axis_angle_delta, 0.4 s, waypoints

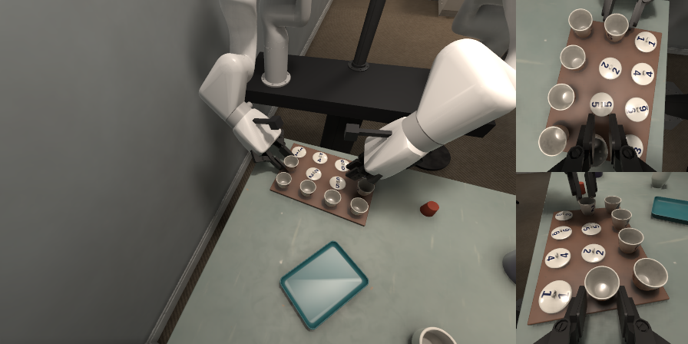R 545 -186 35, 26 80 -54, 95 -31 0, 36. L 572 6 85, 2 -47 -88, -100 -4 0, 16. Camera 943 -96 560, -52 -22 -82, -29 95 -7

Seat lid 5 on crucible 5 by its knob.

right position: 0.0 0.0 0.6; rotation: -0.35 -0.39 -0.85 0.1; gripper: 3.0
left position: 0.0 0.0 0.0
